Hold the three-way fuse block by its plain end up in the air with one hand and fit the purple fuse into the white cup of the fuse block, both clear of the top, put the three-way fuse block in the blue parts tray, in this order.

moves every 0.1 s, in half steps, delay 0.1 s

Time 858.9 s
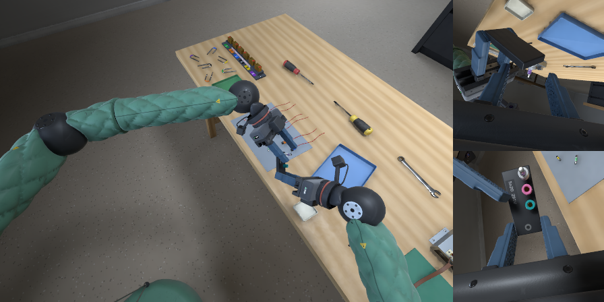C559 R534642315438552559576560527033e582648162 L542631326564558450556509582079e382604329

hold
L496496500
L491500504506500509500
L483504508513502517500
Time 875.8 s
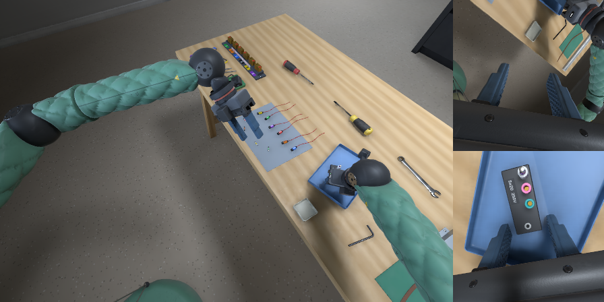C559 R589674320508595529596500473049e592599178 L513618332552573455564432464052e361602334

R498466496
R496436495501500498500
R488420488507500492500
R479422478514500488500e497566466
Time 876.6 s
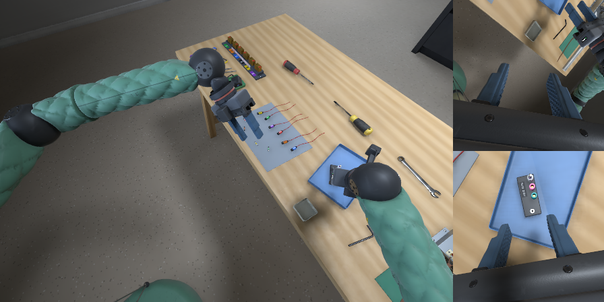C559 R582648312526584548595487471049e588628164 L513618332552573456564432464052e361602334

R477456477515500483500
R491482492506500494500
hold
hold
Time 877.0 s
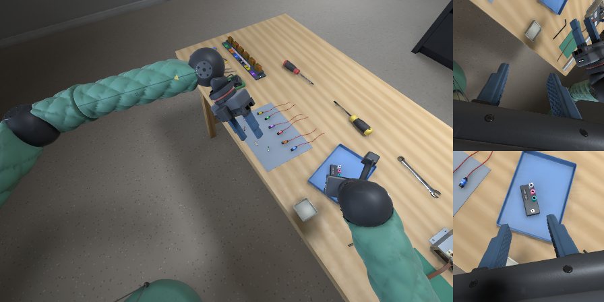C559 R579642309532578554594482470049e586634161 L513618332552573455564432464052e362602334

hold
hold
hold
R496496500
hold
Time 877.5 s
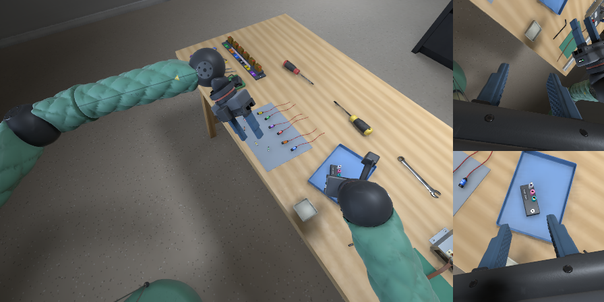C559 R579642309532578553594482470049e586634161 L513618332552573455564432464052e362602334

R496496500
hold
hold
hold
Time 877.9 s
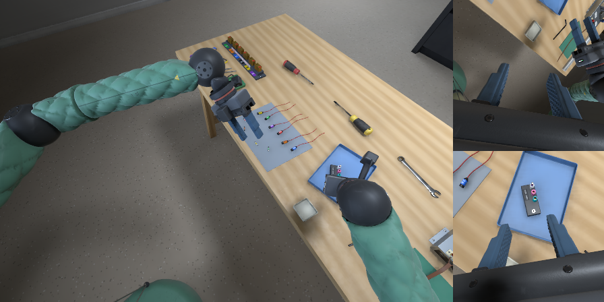C559 R579642310532578553594482470049e586634162 L513618332552573455564432464052e362602334

hold
hold
hold
hold
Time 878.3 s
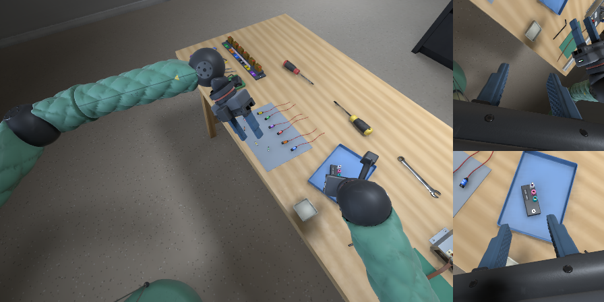C559 R579642310532578553594482470049e586634162 L513618332552573455564432464052e362602334

hold
hold
hold
hold
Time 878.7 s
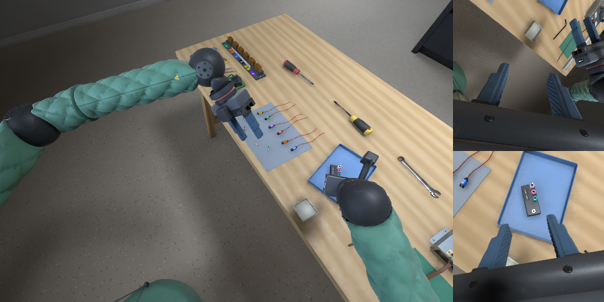C559 R579642310532578553594482470049e586634162 L513618332552573455564432464052e362602334

done
